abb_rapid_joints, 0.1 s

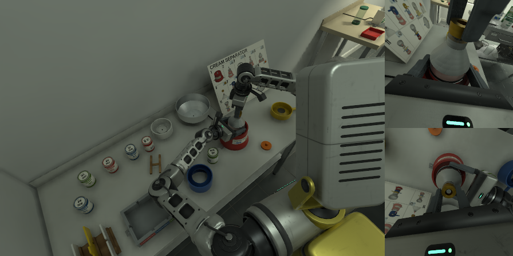R joints 94 29 -82 84 -88 100 -164, 498 -125 205, 1 0 -100, -63 77 0, 32. L joints 65 21 -82 83 -62 25 -55, 497 -124 120, 15 -93 -33, -99 -16 0, 85. Torso joints 384. Base. Camera 22 306 873, 58 -24 -78, -45 -89 -6
T_ROB_R: MoveAbsJ [94.3,28.7,-81.8,83.7,-87.5,100.2,-163.9], vmax, fine, tool0;
T_ROB_R: g_MoveTo 32.3;
T_ROB_L: MoveAbsJ [64.6,21.0,-81.7,82.5,-61.9,24.5,-55.5], vmax, fine, tool0;
T_ROB_L: g_MoveTo 84.7;
Set_torso [383.7];
Set_base [0.0,0.0,0.0];

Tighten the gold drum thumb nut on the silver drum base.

T_ROB_R: MoveAbsJ [94.4,28.4,-82.1,83.4,-87.5,100.5,-162.4], vmax, fine, tool0;
T_ROB_R: g_MoveTo 24.3;
T_ROB_L: g_MoveTo 74.7;
